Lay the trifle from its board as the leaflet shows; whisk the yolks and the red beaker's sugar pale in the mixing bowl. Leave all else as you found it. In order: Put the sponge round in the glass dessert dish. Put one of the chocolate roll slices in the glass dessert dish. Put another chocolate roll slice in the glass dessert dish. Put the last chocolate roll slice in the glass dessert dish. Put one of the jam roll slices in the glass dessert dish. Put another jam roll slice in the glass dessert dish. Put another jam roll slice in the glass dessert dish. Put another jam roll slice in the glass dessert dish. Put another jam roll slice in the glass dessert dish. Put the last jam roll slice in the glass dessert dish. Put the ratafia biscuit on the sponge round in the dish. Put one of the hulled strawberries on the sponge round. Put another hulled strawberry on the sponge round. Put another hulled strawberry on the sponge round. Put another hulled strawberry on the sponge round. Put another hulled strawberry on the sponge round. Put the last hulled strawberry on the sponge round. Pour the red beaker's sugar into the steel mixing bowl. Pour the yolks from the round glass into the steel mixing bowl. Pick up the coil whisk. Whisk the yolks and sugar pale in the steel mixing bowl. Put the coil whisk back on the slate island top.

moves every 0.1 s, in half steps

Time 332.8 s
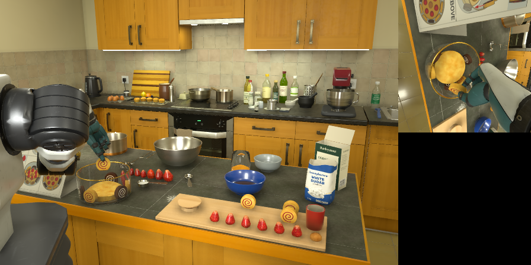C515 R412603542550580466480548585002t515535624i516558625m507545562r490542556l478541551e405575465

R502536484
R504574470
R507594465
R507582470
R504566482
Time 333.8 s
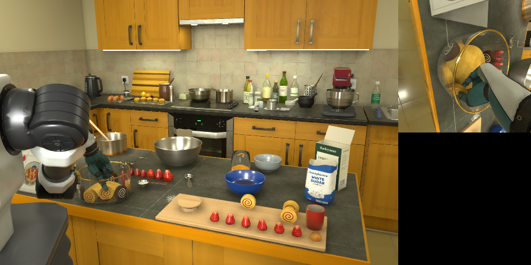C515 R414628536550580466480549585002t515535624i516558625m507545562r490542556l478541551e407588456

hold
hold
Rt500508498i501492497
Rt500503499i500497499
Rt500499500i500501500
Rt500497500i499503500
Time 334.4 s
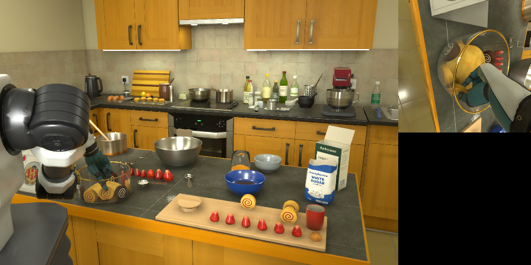C515 R414628536550580466480548585004t515533624i516559626m507545562r490542556l478541551e407588455

Rt500495500i499505500
Rt500494500i499506500m500499505r500500503l500500503
Rt500497500m500499504r500499504l500499503
Ri500502500m499499507r500498507l501498506
Rm499500503
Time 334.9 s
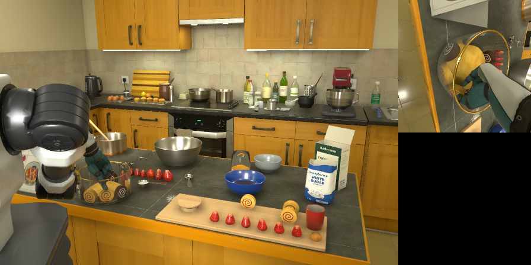C515 R414628536550580466480548585011t515528624i515566626m506544568r490541562l479540556e407588456

Rm500498505r500501503l500500503
Rm500499504r500500502l500500502
R499494499493500499500r500500502l500500502
R499492501484500496500m500500502
R499490501482500493500m500501502r500499501
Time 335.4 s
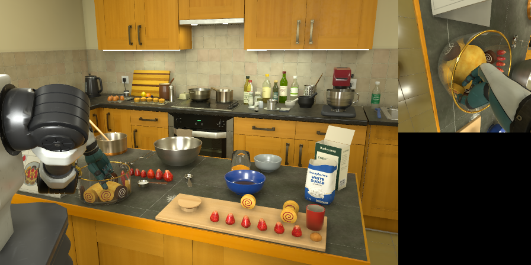C515 R414628536552576461481555582010t515528624i515566626m506542573r490541565l478539559e407586458

R500490500483500494500
R500492497489500497500
R500494497496500499500
hold
hold
R499494496t500504500i500495500
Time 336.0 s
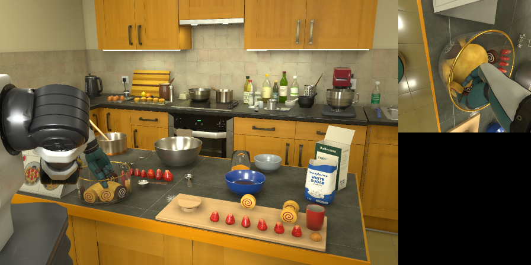C515 R414627536553572456482560578011t515528624i515566626m506543574r490540566l479539559e407581462

R499494493
R499494493t500504500
R499490493t501504499i501495498
R497470497t500501500i500499500
R500446503t500502499i500496499
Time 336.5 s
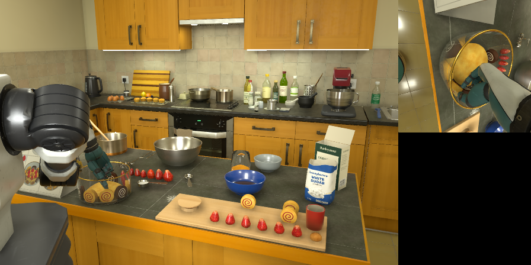C515 R414625535553572456482560578002t515534624i516559625m506543574r490540566l479539559e407581461

R513414513500504500500t500506498i501493498m500500497r500501498l500500498
R537398517501508501500t500499500i500501500m500500501r500500501l501500500
R579416509501516504500t500498501m500500501r500500501l500500501
R616454495501522504500
R636484484503526503500
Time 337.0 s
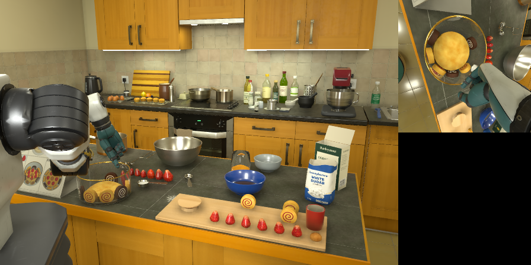C515 R428606537547574452489559580002t515534624i516559625m506544574r490540566l478539560e415578467

R637494480504526504500
R637498477506524503500
R635498477506524500500
R636498473507524499500
R636498470509522497500
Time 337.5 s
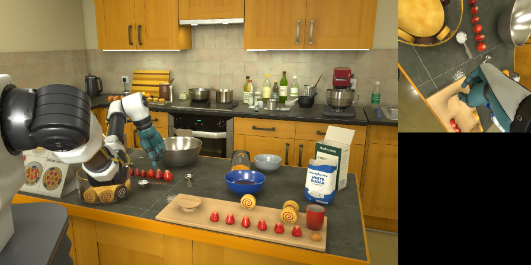C515 R460607533536577447504555583003t515533624i516559625m506544574r490540566l478539560e439584466

R633498467510520496500
R633496467510520496500
R635496466511520494500
R633496464511518494500
R632494463513518493500
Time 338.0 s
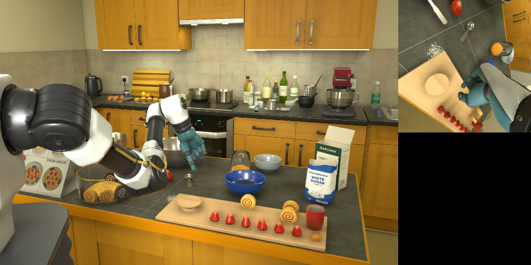C515 R498607525528581449522547586003t515533624i516559625m506544574r490540566l478539560e466587458

R632492463513516493500
R633490462513514490500
R632490460514514489500
R630490459514512489500
R629490460514510489500
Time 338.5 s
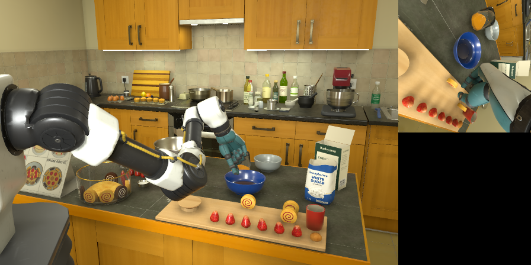C515 R532606516528584454536535586003t515533624i516559625m506544574r490540566l478539560e490581444

R632492460516510487500
R623496463516508487500
R601504468513506487500
R569512477510504490500
R534510486
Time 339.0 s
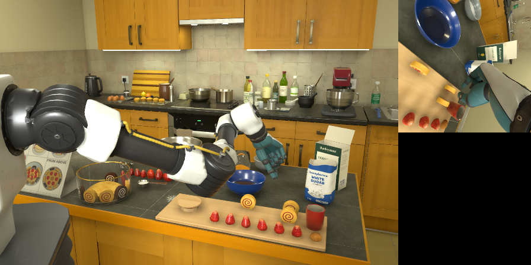C515 R560607509533586462545521587003t515533624i516560625m506544574r490540566l478539560e504572433

R511502494
hold
hold
hold
hold
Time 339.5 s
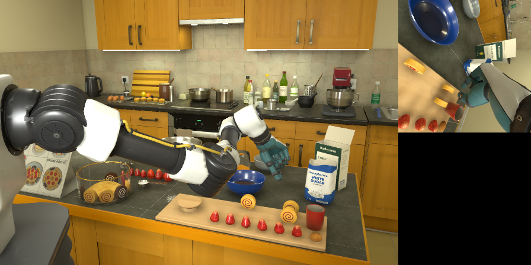C515 R562608508534586462545520587003t515533624i516560625m506544574r490540566l478539560e504572432

R510522493500496500500t500493500i499507500
R524546487500494500500t500490500i499511500
R533564482500494500500
R534564483501494499500
R528558486501494499500
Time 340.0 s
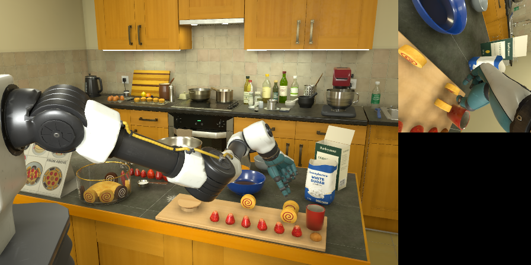C515 R568620506535586464541520589017t515524624i515570625m506544574r490540566l478539560e503574431

R521546487
R514530492
R509518494
R503508497
hold
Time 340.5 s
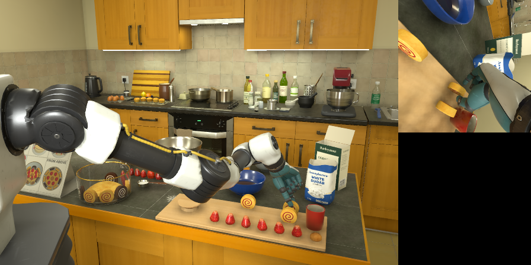C515 R573628505536586464540520589018t515524624i515570625m506544574r490540566l478539560e501576434

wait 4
R496492496
hold
hold
hold
Rt500505500i500496500
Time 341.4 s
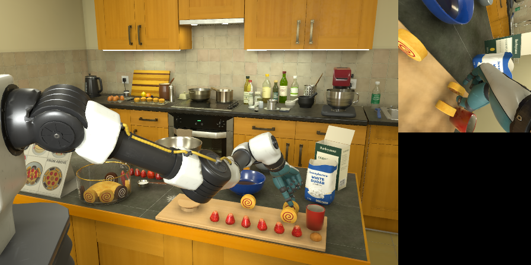C515 R573628504536586465540520589018t515524624i515570625m506544574r490540566l478539560e501576433

hold
Ri500496500
Rt500503500i500496500
R497496497t500503500i500496500
Rt500503500i500496500
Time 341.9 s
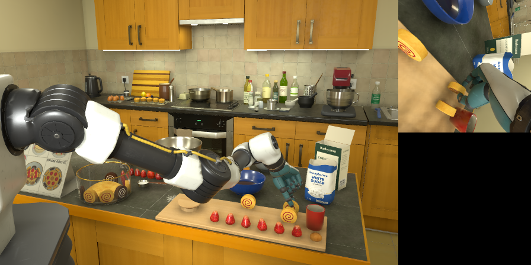C515 R573628504536586465540520589009t515529624i515565625m506543574r490540566l478539560e501576433

Rt500503500i501496500
Rt500503500i501496500
Rt500503500i501495500
Rt499500500i500499500
Rt500504498i500496498m500500499r500500499l501500499
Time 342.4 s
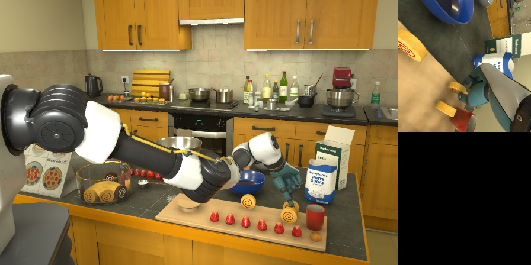C515 R573628504536586465540520589005t515532624i516561626m506543574r490540566l478539560e501576434

Rt501509497i501492497m500500497r500500497l501500497
R494492497t501511497i501490497
R487476501m500500497r500500497l501500497
R474456505499498499500m500500497r500500497l501500498
R446438514494490503500i502490497m500500497r500500497l500500498
